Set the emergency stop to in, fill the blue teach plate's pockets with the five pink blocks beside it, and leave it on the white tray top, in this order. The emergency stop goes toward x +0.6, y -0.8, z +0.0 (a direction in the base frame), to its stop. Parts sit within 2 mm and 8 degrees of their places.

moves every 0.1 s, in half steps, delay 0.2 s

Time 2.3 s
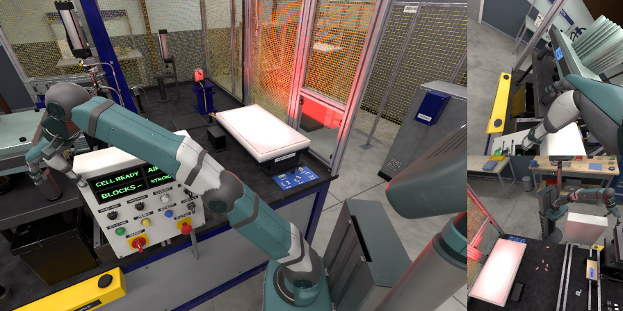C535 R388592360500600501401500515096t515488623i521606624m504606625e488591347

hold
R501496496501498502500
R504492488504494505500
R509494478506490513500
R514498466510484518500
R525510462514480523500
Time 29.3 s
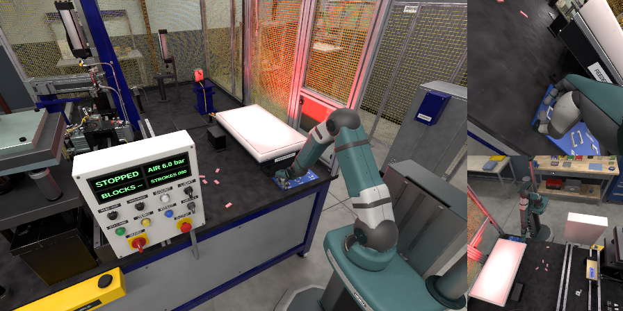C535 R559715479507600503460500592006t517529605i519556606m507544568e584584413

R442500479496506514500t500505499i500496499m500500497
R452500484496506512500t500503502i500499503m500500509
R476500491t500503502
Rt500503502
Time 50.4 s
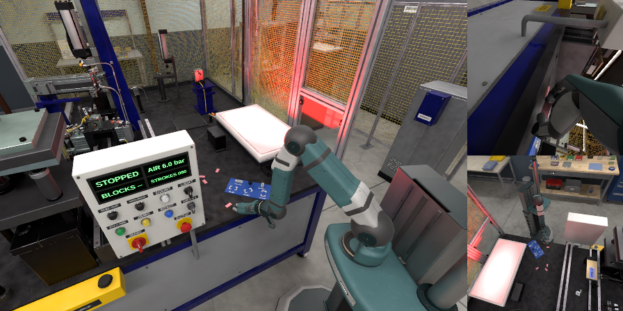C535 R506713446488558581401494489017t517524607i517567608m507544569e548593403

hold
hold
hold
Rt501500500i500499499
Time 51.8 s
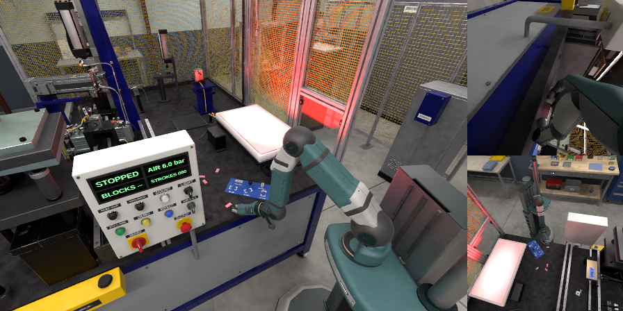C535 R506715446488557581401496488029t513516607i516577608m507544573e547594404

Rt505499499
hold
R500502500496502499500t505499499
R500498500491504499500t505499499
R500492500484506497500
R500486500475510496500t503499499
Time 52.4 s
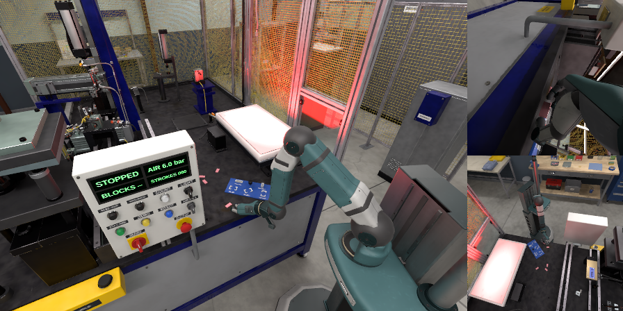C535 R506714446489558580401497488028t515517607i516575608m507544574e548594403

R501480502472514497500t501500500
R501480502470516500500t498502500
R501486502472520505500t497502500
R501494502475522513500
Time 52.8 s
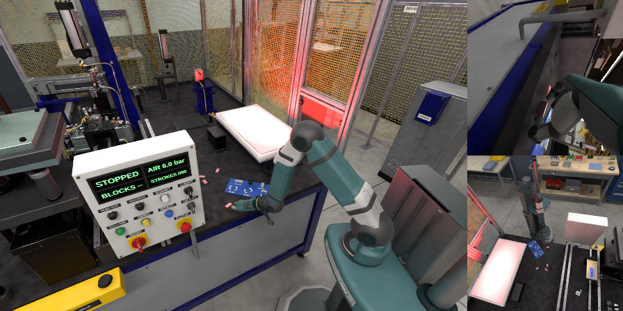C535 R506712446495571571400498496028t519517607i516575608m507544574e553587400

R501498502479524518500
R501500502479524520500
R503500501479524520500
R503500503479524520500
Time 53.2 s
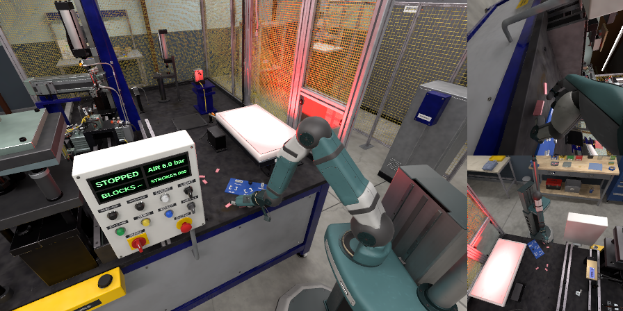C535 R506711446499583556401491512026t517519607i516575608m507544574e556584399

R503498503479524520500
R503500501479524520500
R503500501479524520500
R503500501479524520500
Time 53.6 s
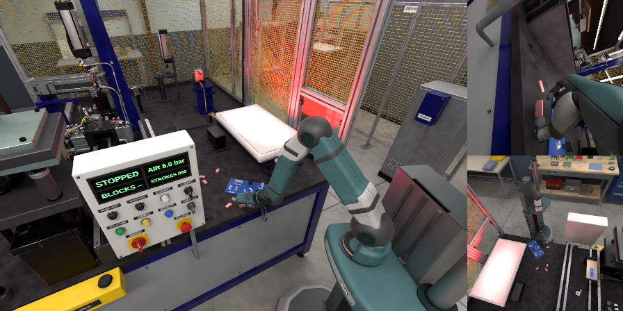C535 R507711446496590543408480532026t517519607i516575608m507544574e557584400

R503500501482524521500
R503500503482524521500
R503500503481524519500
R503500501479524520500
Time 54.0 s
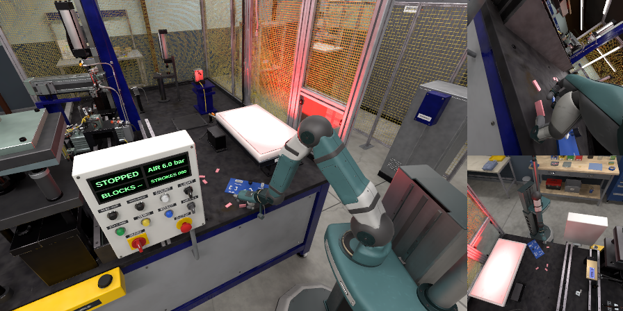C535 R507711446488595530419473552026t517519607i516575608m507544574e557584401

R503500501480524522500
R501500502482524521500
R501500502482522521500
R503500501482522521500
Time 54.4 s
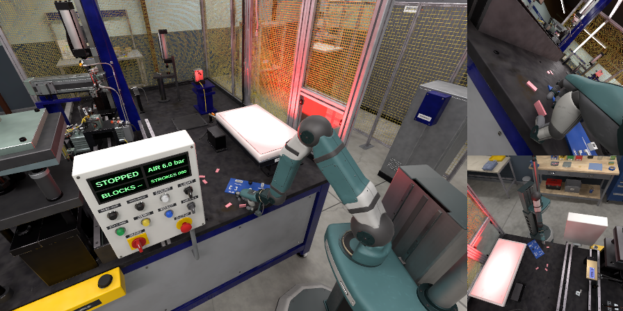C535 R507711446477596519434471569026t517519607i516575608m507544574e558584402

R503500503480524522500
R503500503480524522500
R503500501480522522500
R503500501480522522500
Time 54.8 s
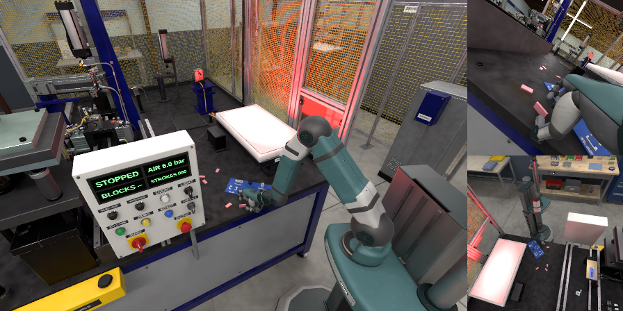C535 R507711446465593510452473583026t517519607i516575608m507544574e558585403

R503500501480522522500
R503500501480522522500
R503500501480522522500
R503500501480522522500
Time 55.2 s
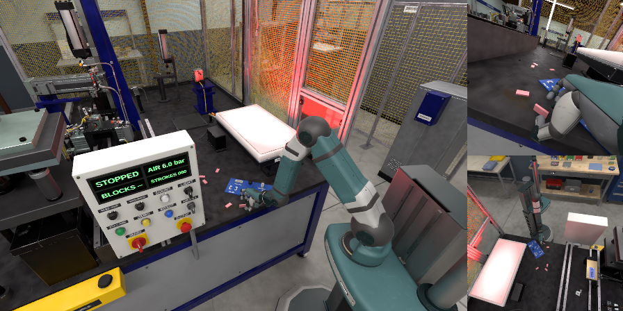C535 R507711446451587503471481594026t517519607i516575608m507544574e557586404

R503500501482522521500
R503500501482520521500
R503500501485518518500
R501500502490512514500
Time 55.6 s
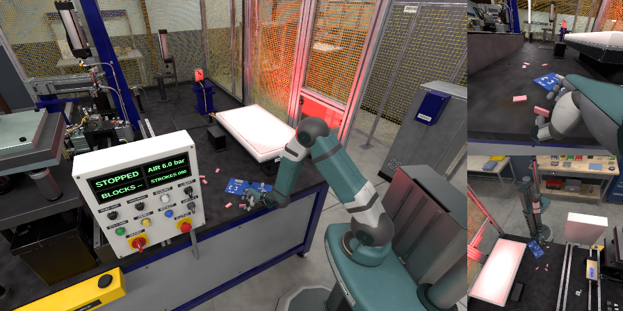C535 R507710446438578500489492599026t517519607i516575608m507544574e557587405

R501500502494508508500
hold
hold
R500500500500500500500
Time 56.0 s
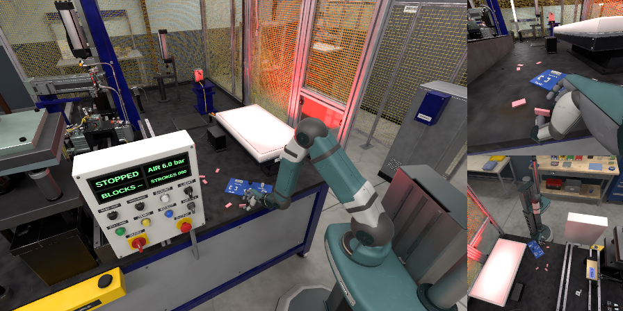C535 R507710446430571500499500600026t517519607i516575608m507544574e557588406

hold
R500504500t501511500i501488500
R499514503t500504499i501495498
R499522503t500502500i500496500
R499522503t500504500i500498500
R501516502t500504498i501491497m500500498
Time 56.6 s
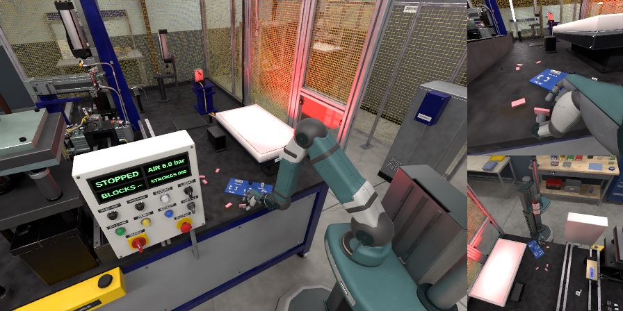C535 R506711446430571500500500600016t517525607i517568608m507544574e556590407

Rt500501500i500496500m499500500
Rt501502500i500498501
Rt501502501
Rm500500501
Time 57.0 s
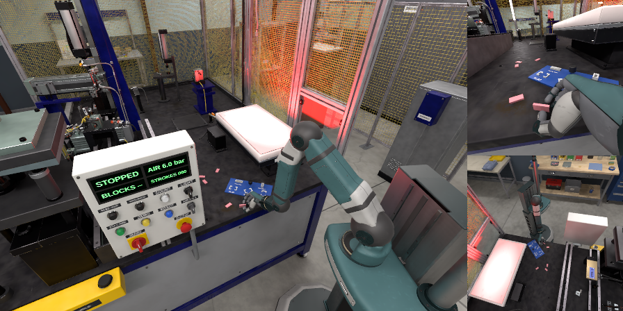C535 R506715447430571500500500600011t517527605i518563606m506544573e554593409

Rt500502499i501496499m500500499
Rt500504500i501495500m500500501
Rt500504500i501495500
Ri500495500
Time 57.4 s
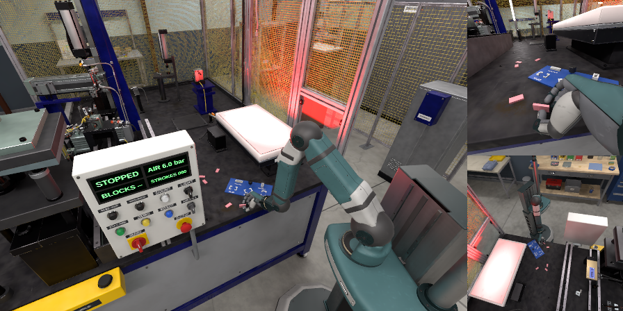C535 R506715447430571500500500600009t518530606i518563608m506543574e554593409

Rt500503500i500495500
Ri500495500
Rt500503500i501495500
Rt500503500i501495500
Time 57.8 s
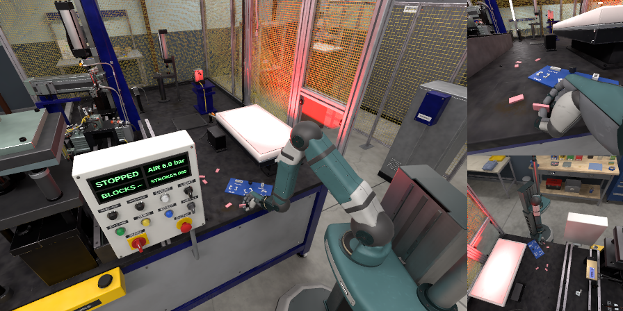C535 R506715447430571500500500600002t518534606i518557608m506543574e554593409

Rt500503500
Rt500500499i500499499
Rt500502498i500497497m500500498
Rt501504497i501495496m500500497
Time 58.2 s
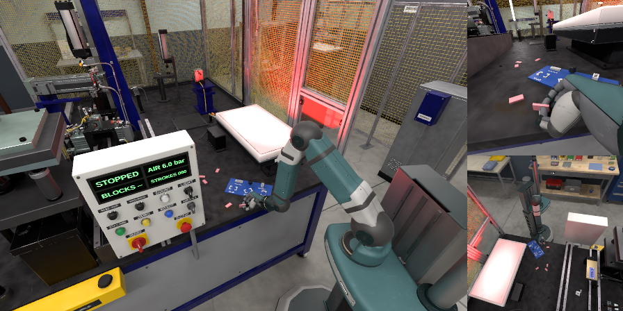C535 R506715447430571500500500600000t518536607i519553609m506543574e554593409

hold
Rt501505498i501495498m500500497
Rm500500497
Rt500506498m500500497
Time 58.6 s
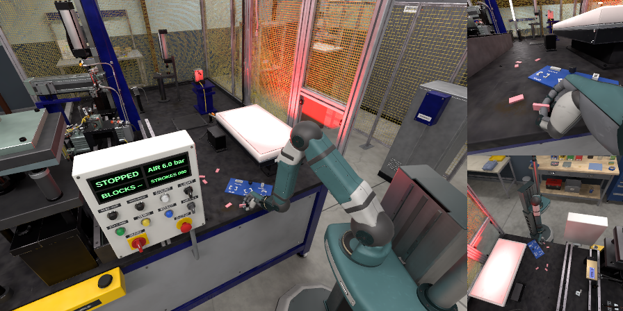C535 R506715447430571500500500600000t518536606i520552607m506543572e554593409

Ri501494497m500500497
R500498500t501505498i501495497m500500497
R500492500t501504498m500500497
R501488502503498497500i500496497m500500497
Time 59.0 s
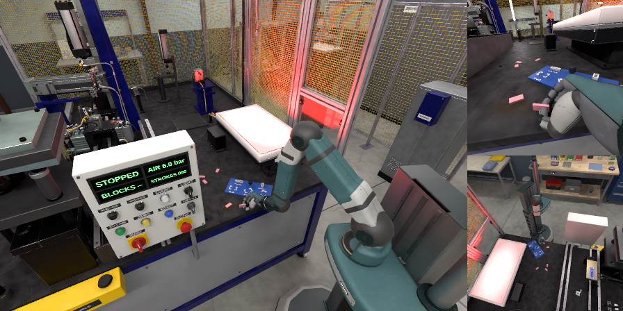C535 R506715447430571500500500600000t518536606i520552608m506544568e554593409

R504486507506496494500i500496498
R510486511511492488500t500503499m500501498
R514486516516488484500i500497498m500501499
R515486520521486480500m500501500
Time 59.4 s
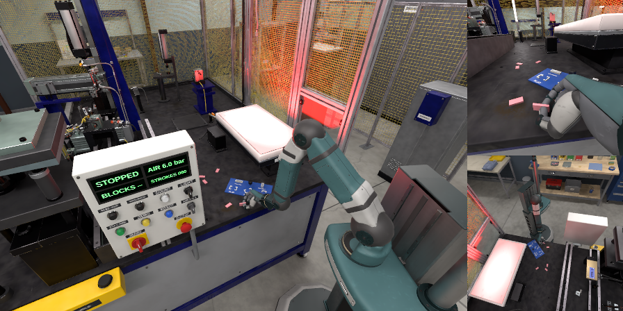C535 R507713448432573501497497600000t518536606i519552608m506544565e556591408

R518486521522484478500m500500501
R518486523523484475500
R519488525523484475500m500500501
R518490523523484475500
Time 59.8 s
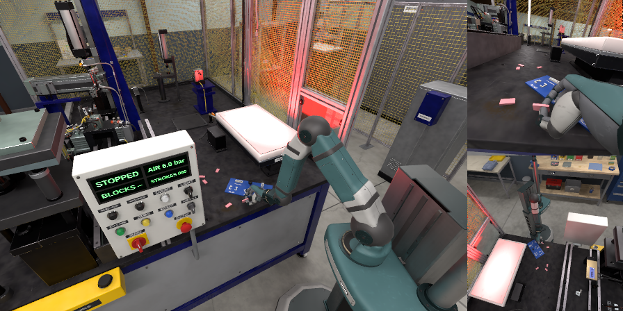C535 R511710452444582506485483597000t518536606i519552608m506544564e559587408

R518488523523484475500m500500501
R518488523523484475500
R518490523521484474500
R518492523521484474500
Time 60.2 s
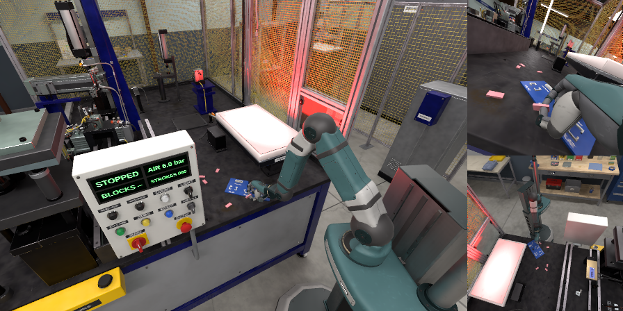C535 R516708458458590515469471590000t518536606i519552608m506544565e563585407

R518490523521484476500
R518492523523484473500
R518492523521484474500
R518492523521484474500
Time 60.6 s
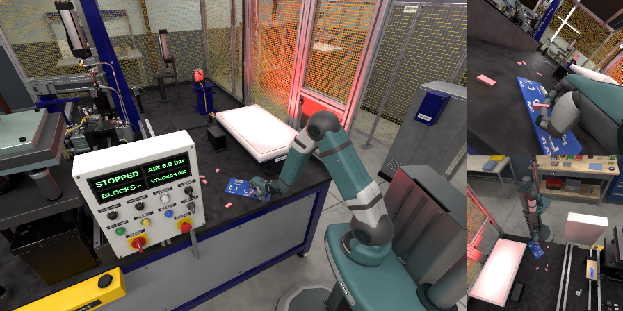C535 R520706463473593526452464580000t518536606i519552608m506544565e566583407

R518492523521484474500
R518492523521484474500
R518492523520484472500
R518494523520484472500
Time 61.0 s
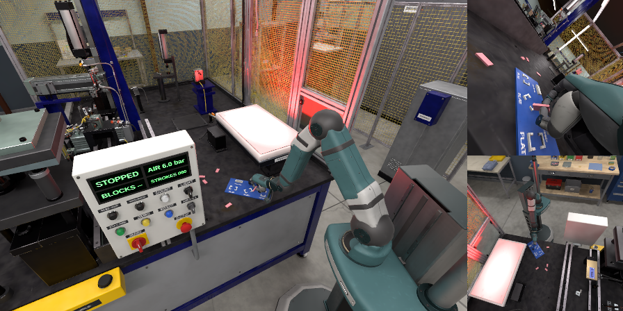C535 R524704468488592538436463568000t518536606i519552608m506544565e568582408

R518494523520484472500
R518496523520484472500
R518496523520486472500
R518496521520486472500
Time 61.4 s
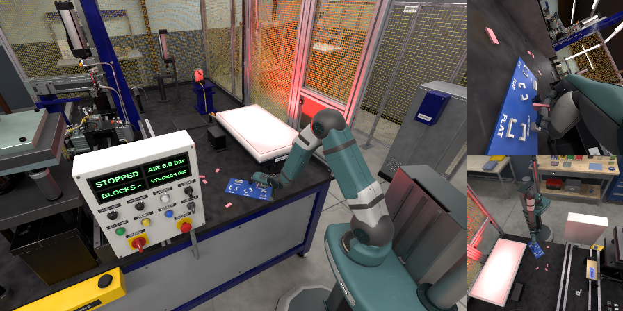C535 R529703474501586551422469554000t518536606i519552608m506544565e569582408

R518498521520486472500
R518500521518486473500
R515502520517488475500
R514504516514490480500
